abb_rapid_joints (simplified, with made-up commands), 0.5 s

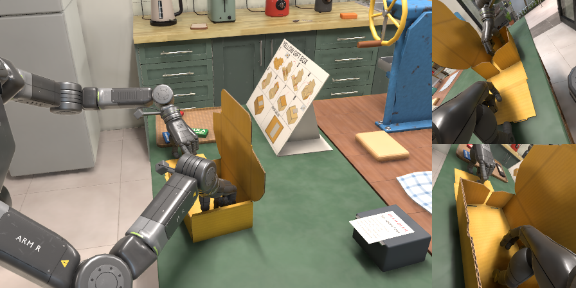R joints 45 15 -50 84 44 -66 -3, 515 2 17, 0 1 -100, 66 75 0, 48, tips 14 13 124, 23 76 125, 6 77 125, -10 41 62, -22 40 56. L joints 37 48 -36 75 95 -68 -67, 486 296 -1, 3 -10 -99, -34 93 -10, 28, tips 16 -17 107, 16 -77 108, 7 -44 74, -10 -40 66, -21 -39 60. Torso joints 346. Base. Camera 331 -809 688, 20 85 -49, 97 -25 -3
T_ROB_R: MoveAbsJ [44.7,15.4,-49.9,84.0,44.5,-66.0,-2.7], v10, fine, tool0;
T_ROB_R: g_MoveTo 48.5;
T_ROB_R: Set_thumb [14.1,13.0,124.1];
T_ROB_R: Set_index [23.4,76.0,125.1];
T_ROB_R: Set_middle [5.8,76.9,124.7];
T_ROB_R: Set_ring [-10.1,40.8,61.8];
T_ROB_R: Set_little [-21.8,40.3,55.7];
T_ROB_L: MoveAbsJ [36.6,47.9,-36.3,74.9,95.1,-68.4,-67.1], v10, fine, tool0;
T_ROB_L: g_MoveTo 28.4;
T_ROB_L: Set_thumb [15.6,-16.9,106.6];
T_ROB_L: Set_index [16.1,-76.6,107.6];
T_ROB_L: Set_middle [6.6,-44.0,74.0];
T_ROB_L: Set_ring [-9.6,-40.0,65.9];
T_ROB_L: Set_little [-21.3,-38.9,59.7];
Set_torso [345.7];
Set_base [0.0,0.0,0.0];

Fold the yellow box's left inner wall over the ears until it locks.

T_ROB_R: MoveAbsJ [43.3,15.8,-50.1,83.3,44.1,-64.1,-3.4], v20, fine, tool0;
T_ROB_R: g_MoveTo 33.4;
T_ROB_R: Set_thumb [15.0,20.2,123.8];
T_ROB_R: Set_index [23.7,76.4,125.7];
T_ROB_R: Set_middle [5.8,75.6,124.5];
T_ROB_R: Set_ring [-10.0,40.6,62.0];
T_ROB_R: Set_little [-21.1,40.3,55.1];
T_ROB_L: MoveAbsJ [37.4,48.0,-36.4,76.7,94.7,-68.9,-64.8], v30, fine, tool0;
T_ROB_L: g_MoveTo 28.1;
T_ROB_L: Set_thumb [16.6,-17.2,106.1];
T_ROB_L: Set_index [15.8,-76.6,107.5];
T_ROB_L: Set_middle [6.6,-44.1,73.2];
T_ROB_L: Set_ring [-9.6,-40.7,65.6];
T_ROB_L: Set_little [-21.5,-38.9,59.8];
